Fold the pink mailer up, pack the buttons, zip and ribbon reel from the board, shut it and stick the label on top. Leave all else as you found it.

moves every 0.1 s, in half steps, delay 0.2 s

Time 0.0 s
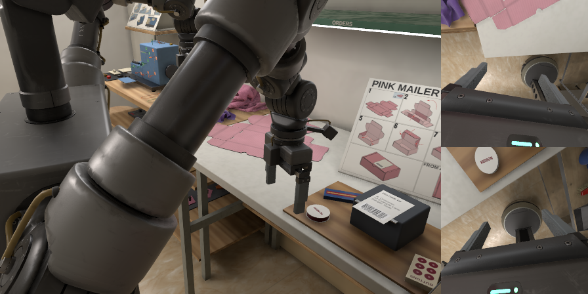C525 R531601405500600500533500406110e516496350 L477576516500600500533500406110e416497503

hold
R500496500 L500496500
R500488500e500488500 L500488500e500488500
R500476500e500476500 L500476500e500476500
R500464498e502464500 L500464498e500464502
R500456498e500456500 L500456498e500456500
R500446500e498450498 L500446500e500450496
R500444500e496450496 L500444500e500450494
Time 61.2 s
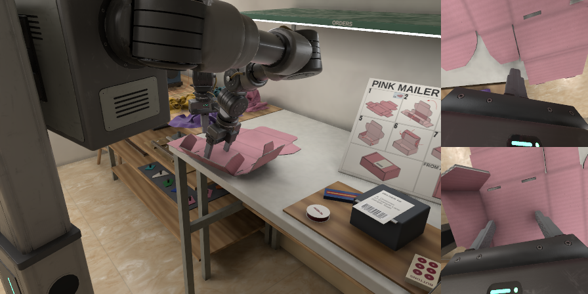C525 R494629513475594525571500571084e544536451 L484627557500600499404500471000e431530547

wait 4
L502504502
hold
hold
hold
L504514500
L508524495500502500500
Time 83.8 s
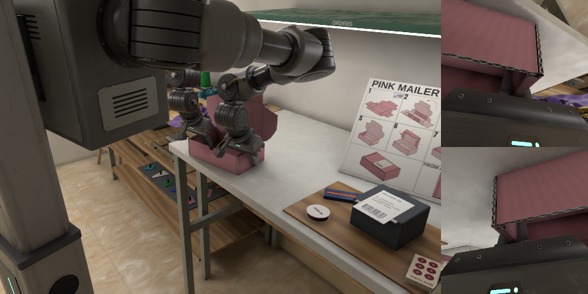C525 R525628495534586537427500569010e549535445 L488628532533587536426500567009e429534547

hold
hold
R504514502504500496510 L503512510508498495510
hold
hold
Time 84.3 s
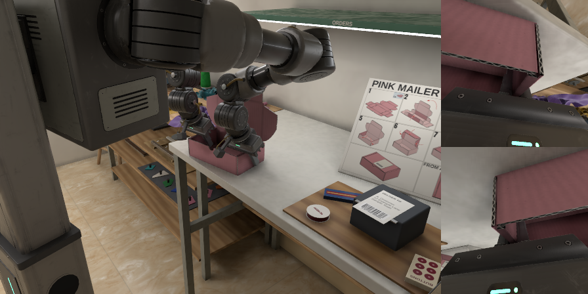C525 R525628495535586537427500569010e549535445 L488628532534587536426500567009e429534547

hold
R506510506504500496506 L503510508506500494505
R511496513504498496500 L504496506
R515474521506494494500 L502478504
R507444510 L493446492
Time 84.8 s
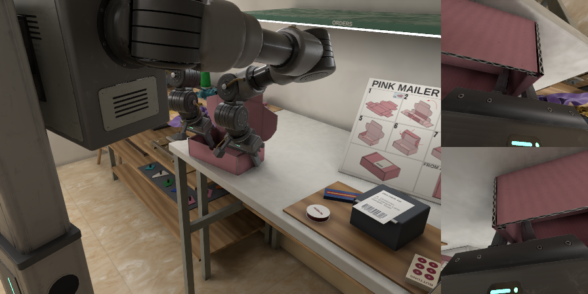C525 R526628495534586537427499568026e550535445 L488627532534586538426500567024e430534547

R491418485502494498500e503428514 L481418481502498498500
R497406456494486498500e520410497 L471402480492490499500e507416512
R520410435486474497500e545410459 L467406488478480499504e489402519
R542436411480462497500e572432411 L472430504462466499500e454422533
R551464390474452500500 L479458513448454500506e425458541
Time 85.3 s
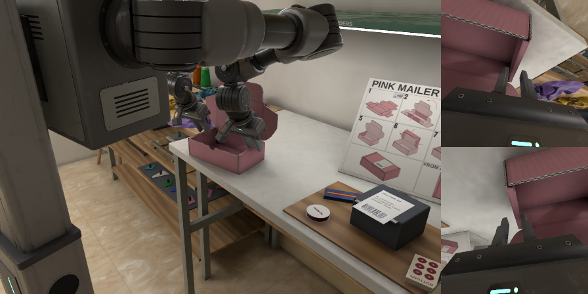C525 R527609490532586539420503560026e554519443 L483609530534587536422505562024e430519549

R550492376474452500500 L483474517442450498500
R544508373476454500500 L483476517442450498500
R539522367478458499500 L483474517442448498500
R537526367478460499500 L485472517442448498504
R537528367478462499500 L487472517442450498500
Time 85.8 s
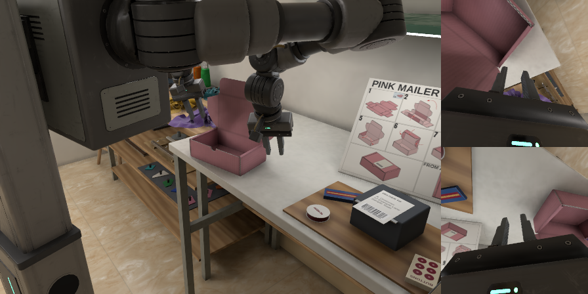C525 R539607461520593531404512524026e572515410 L479601534527596504405525518030e410514558

R537528371480462499500e514512349 L489472517442450496500
R537528371480462499500e502506352 L489472519442450498500
R535526371480462499500 L489470521442450498504
R529520396484468499500 L489468521442450498500
R521514426488478501500 L491468521442450496500
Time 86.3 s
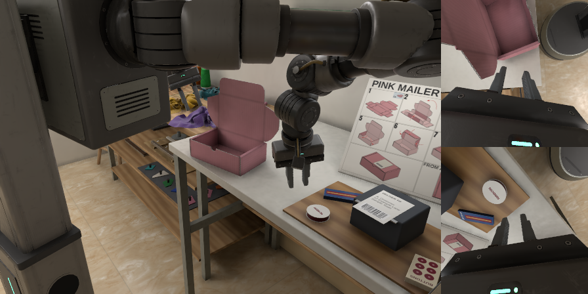C525 R548613429512597519402514489026e575518373 L476594538534589470410522463038e392519562

R513508459492486501500 L498468528441450494500
R507504483 L506470536443456492500
R502502496 L529476550451472483500
L550484555462488476500
L543492539479496481500
